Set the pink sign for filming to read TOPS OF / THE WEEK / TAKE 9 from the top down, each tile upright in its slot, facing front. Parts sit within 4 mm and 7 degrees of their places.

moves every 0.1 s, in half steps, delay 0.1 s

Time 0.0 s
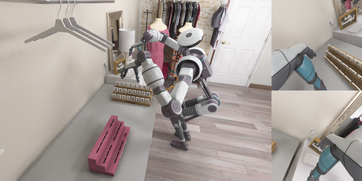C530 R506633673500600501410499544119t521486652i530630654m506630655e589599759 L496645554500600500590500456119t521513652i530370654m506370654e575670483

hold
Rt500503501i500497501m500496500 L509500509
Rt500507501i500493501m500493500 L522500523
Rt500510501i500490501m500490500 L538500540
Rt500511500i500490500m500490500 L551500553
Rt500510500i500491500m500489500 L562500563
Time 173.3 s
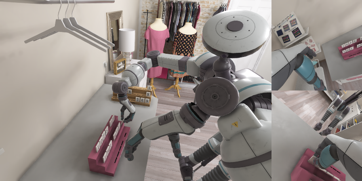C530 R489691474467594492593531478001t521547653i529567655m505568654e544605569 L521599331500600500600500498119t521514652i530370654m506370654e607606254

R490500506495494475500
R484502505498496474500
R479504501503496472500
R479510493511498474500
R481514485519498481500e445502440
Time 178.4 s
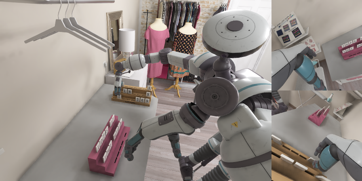C530 R469700579503599513480513403018t521538653i530576655m505576654e572604586 L521599331500600500600500498119t521514652i530370654m506370654e607606254

R498524504i500495500m500496500
R501516503t500503500i500495500m500496500
Rt500503501i500495500m500496501
Rt500503501i500495500m500496501
R500500500t500504500i500495500m500495500
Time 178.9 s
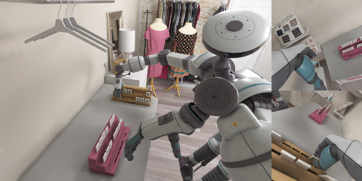C530 R469705580503599513480513403007t521542653i530569655m505571655e570606585 L521599331501600500600500498119t521514652i530370654m506370654e607606254

Rt500502499i500498499m500499499
Rt501507498i500496498m501498499
Rt501512496i500493497m501497498
Rt501515495i500491496m501496498
Rm500496498
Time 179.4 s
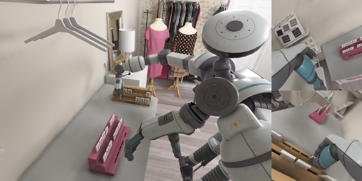C530 R469705580503599513480513403003t522544653i530567655m506568655e570606585 L521599331501600500600500498119t521514652i530370654m506370654e607606254

R500498500t501513496i499490496m500495498
R500494500
R500488500
R500482500
R500476500
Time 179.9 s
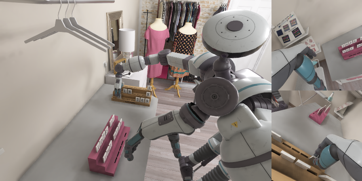C530 R469704580503599513480513403002t521545653i529567654m506568654e571606586 L521599331501600500600499498119t521514652i530370654m506370654e607606254

R499466497e506480505
R500456496
R499438488500498500500
R502424483501496498500
R504406462503490499500
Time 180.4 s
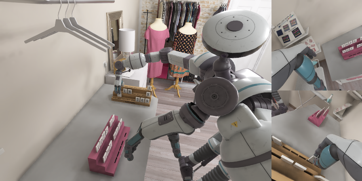C530 R469694579502599513480513403001t521545653i529567654m506567655e573601587 L521599331501600500600499498119t521514652i530370654m506370654e607606254

R507402438502484501500e515464510
R509408408504478502500
R512422389504472502500
R512440371505468503500
R515456366505466503500e481486493
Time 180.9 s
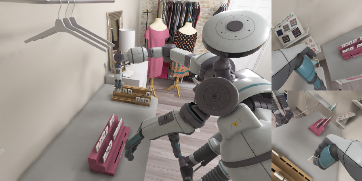C530 R471670558498599517498517401001t521545653i529567654m506567655e577593589 L521599331501600500600499498119t521514652i530370654m506370654e607606254

R513468361505464503500e466486487
R514476359503464504500e457490482
R517488358503464504500e455498479
R515488357503464504500e444496473
R514496359503464504500
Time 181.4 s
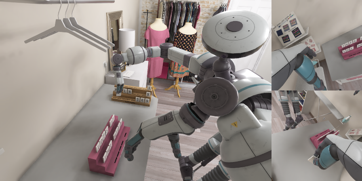C530 R474663526489597519525522406001t521545653i529567654m506567655e569591586 L521599331501600500600499498119t521514652i530370654m506370654e607606254

R517502358502464505500
R516496360501464507500e433502459
R518500361502464505500e426498451
R516502360502464505500e423500444
R515504357501464507500e419504435
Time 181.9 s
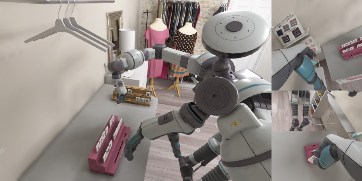C530 R478662489478596517553527419001t521545653i529567654m506567655e552591576 L521599331501600500600499498119t521514652i530370654m506370654e607606254

R514504359501464507500e420504432
R515506362499464506500e419504422
R517510362499464506500e421508417
R517518362498464508500e424512411
R516528364498464508500e426514403
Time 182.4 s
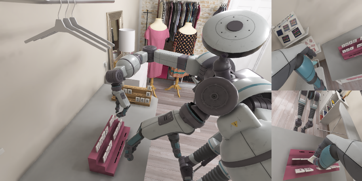C530 R482664453468594510574531440001t521545653i529567654m506567655e530592557 L521599331501600500600499498119t521514652i530370654m506370654e607606254

R514538368499464506500e432522400
R513552374497466505500e439530396
R511566382496470507500
R512584403497476505500
R510592424497480505500
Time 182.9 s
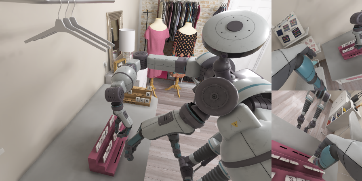C530 R485675419462592498587535465001t521545653i529567654m506567655e513599531 L521599331501600500600499498119t521514652i530370654m506370654e607606254

R505594455498486504500e488550453
R502584479e497542471
R501564494e502530488
R501548498
R500526500
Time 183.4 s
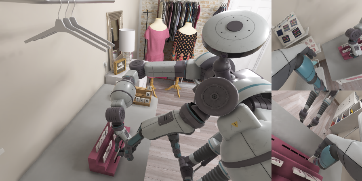C530 R486696407460591493589537474001t521545653i529567654m506567655e510611519 L521599331500600500600500498119t521514652i530370654m506370654e607606254

hold
hold
hold
R502500501499498502500
R504504502500498504500
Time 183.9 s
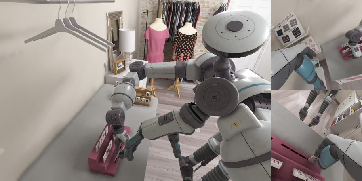C530 R486700407460591493589537474001t521545653i529567654m506567655e510613518 L521599331500600500600500498119t521514652i530370654m506370654e607606254

R508508502502498510500
R508508502502498510500
R506508501
R502508501
R500508500
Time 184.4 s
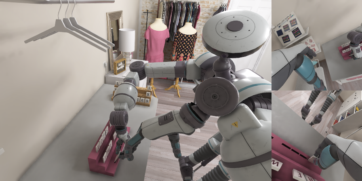C530 R488702407455589492587542475001t521545653i529567654m506567655e510613519 L521599331500600500600500498119t521514652i530370654m506370654e607606254

R500508500
R500508500
R500498500
hold
hold
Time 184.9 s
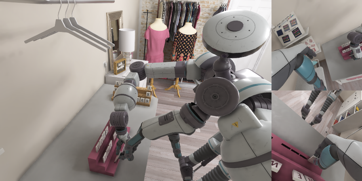C530 R488702407455589492587542475001t521545653i529567654m506567655e511614519 L521599331500600500600500498119t521514652i530370654m506370654e607606254

R500502500
hold
hold
R498498504497498489500
R495496506495496479500
R491496509493494474500t503512496m500496498
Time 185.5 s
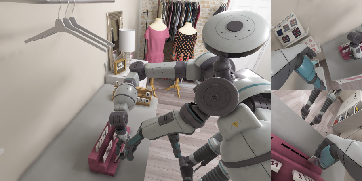C530 R488702407457590492588540475001t521545653i529567654m506567655e511614519 L521599331500600500600500498119t521514652i530370654m506370654e607606254

R489498508495494475500
R484500505499496472500
R479504501503496472500
R479510493511498474500
R480518487519498481500e479498428
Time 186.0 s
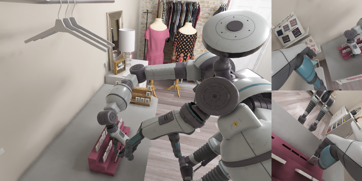C530 R485701408480597487596517479001t521546652i529567654m506567654e511618516 L521599331500600500600500498119t521514652i530370654m506370654e607606254

R485518485520500488500
R490512488516500495500
R497508496
R498502499504500502500
hold
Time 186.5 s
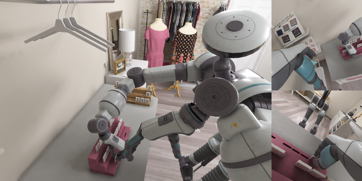C530 R482705406491600500598509481001t522545652i529567654m506567654e507619503 L521599331501600500600499498119t521514652i530370654m506370654e607606254

hold
R497500501t501509498i500492497m500497499
R496500500t500503499i500497499m500499499
Rt500500499i500501500m500501500
Rt500500499
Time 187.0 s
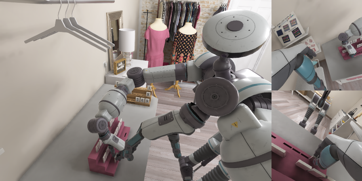C530 R482705406490599501598510481003t521544653i529567655m505568654e507618502 L521599331500600500600500498119t521514652i530370654m506370654e607606254

Rt501500500i500501500m500501500
Rt500499500i500501500m500501500
R500496500t500497500i500503500m500503500
R502492501t500493500i500509500m500509500
R502476501t500492501i500511500m500510500
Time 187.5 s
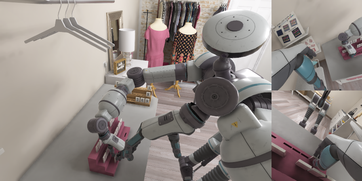C530 R482705407490599501598510481009t521541652i529570655m505571654e507618503 L521599331500600500600500498119t521514652i530370654m506370654e607606254

R504458502t500495501i500508500
R502434510500502500500e495464522
R501422525500506500500t500501500e499454538
R495414558500514500500t500501500e508452567
R491418588501520498500e521454594
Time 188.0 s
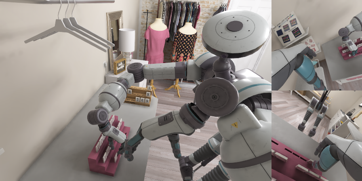C530 R482690410489599501597511478024t521536653i529580655m505580654e507612508 L521599331500600500600500498119t521514652i530370654m506370654e607606254

R488434615501526498500e535462615
R487448630500528500500e548468621
R485462638500530500500e558476622
R487472639501532498500e564480616
R487482639501532498500e569484610
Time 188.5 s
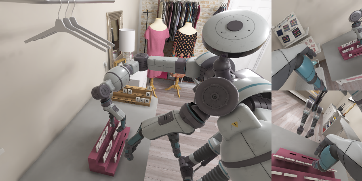C530 R479675441489599504589511455023t521536653i529580655m505580654e516602536 L521599331500600500600500498119t521514652i530370654m506370654e607607254

R486486641501532498500e573482603
R486488641501532498500e574486592
R486494641503534499500e576490584
R485496643502532501500e577492578
R485498643502532501500e576492571
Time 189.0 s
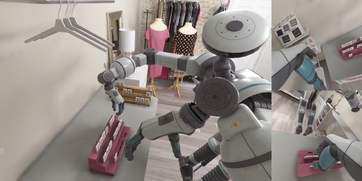C530 R475672481491599507570511429023t521536653i529580655m505580654e539598566 L521599331500600500600500498119t521514652i530370654m506370654e607607254

R486500641503532499500e573490563
R484498640503532499500e567490553
R484500640502532501500e566494547
R486500641502532501500e562496541
R486500641502532501500e556492536
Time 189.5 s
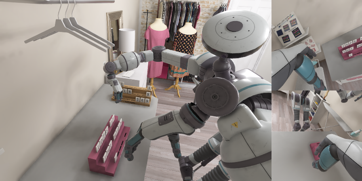C530 R471672514494599510549512414023t521536653i529580655m505580654e554596577 L521599331500600500600500498119t521514652i530370654m506370654e607607254

R485500643502532501500e546494528
R486502641503534499500e540498523
R486498641503534499500e536498518
R486500641502532501500e528498515
R485502643502532501500e520498510
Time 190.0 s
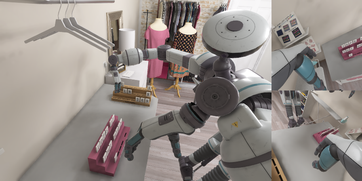C530 R467672555498599512519512403023t521536653i529580655m505580654e567595585 L521599331500600500600500498119t521514652i530370654m506370654e607606254

R486502641502532501500e506500505
R484500640503532499500e498502499
R485502634503530499500e492504494
R485504625503528499500e481504488
R488502606504524502500
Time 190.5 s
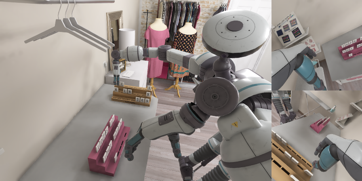C530 R464672587502599512494512401023t521536653i529580655m505580654e567596585 L521599331500600500600500498119t521514652i530370654m506370654e607606254

R489502587504520502500
R491506561504514500500
R493508539503510499500
R496508516
R497504505
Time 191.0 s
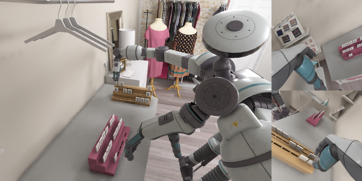C530 R462673605503599512480513403023t521536653i529580655m505580654e562598582 L521599331500600500600500498119t521514652i530370654m506370654e607606254

hold
hold
R499514502t500502500i500498500m500498500
R499530506502500501500t500505500i500495500m500495500
R499538506t500505500
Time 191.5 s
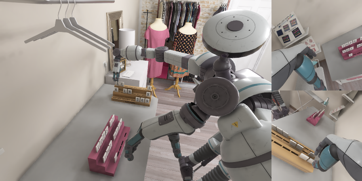C530 R462675606503599513480513403021t521537653i529579655m505579654e561598581 L521599331500600500600500498119t521514652i530370654m506370654e607606254

R500532504t500505500i500495500m500495500
R501522503t500505500i500495500m500495500
R501514503t500505500i500495500m500495500
Rt500505500i500494500m500495500
R500504500t500505500i500494500m500495500
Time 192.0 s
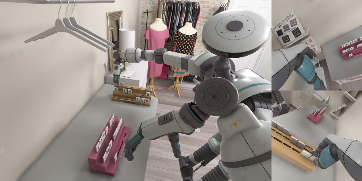C530 R462682607503599513480514403005t522545653i529571655m505570655e559602580 L521599331500600500600500498119t521514652i530370654m506370654e607606254

Rt500501500i500499500m500499500
Rt500507498i500497498m501499499
Rt501512496i500494497m501497498
Rt501515494i500491496m501496497
Rm500495498
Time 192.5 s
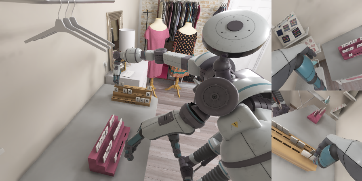C530 R462682607503599514480514403002t522547653i530569655m506569655e559602580 L521599331500600500600500498119t521514652i530370654m506370654e607606254

Rt501514495i500490497m500494498
R500498500
R500494500
R500488500
R500482500e503484504
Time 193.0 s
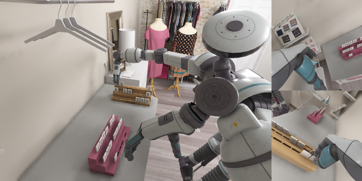C530 R462681606503599513480514403001t522547653i530568655m506569655e559602580 L521599331501600500600499498119t521514652i530370654m506370654e607606254

R501476498
R500466496
R500458491
R502452470500494500500
R507450443502486501500
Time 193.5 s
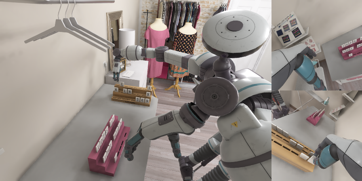C530 R462673605503599514480514403001t522547653i530568655m506569655e561598582 L521599331501600500600499498119t521514652i530370654m506370654e607606254

R513456410504478502500
R518464388505474503500e542476524
R520476369504470502500e534478517
R521482360504468502500
R521488358504466502500
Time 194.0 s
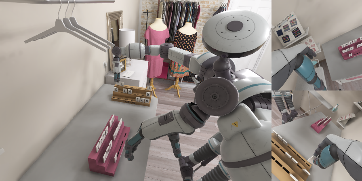C530 R466664579497598518501518402001t522547653i530568655m506569655e572592587 L521599331501600500600499498119t521514652i530370654m506370654e607606254

R521492358503466504500
R522496356503466504500e495496497
R522498356503466504500e486494493
R521498355503466504500e472496488
R521502355500468504500e465500484
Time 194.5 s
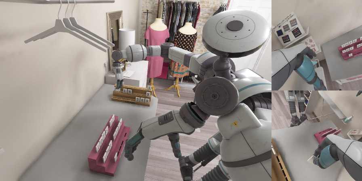C530 R471662543487597521529524407001t522547653i530568655m506569655e572591588 L521599331501600500600499498119t521514652i530370654m506370654e607606254

R521504358500468504500t502514495e460504482
R521496360500466504500e452500475
R523502359502466505500e444502469
R521500358502466505500e440502464
R521504358500466504500e433504459
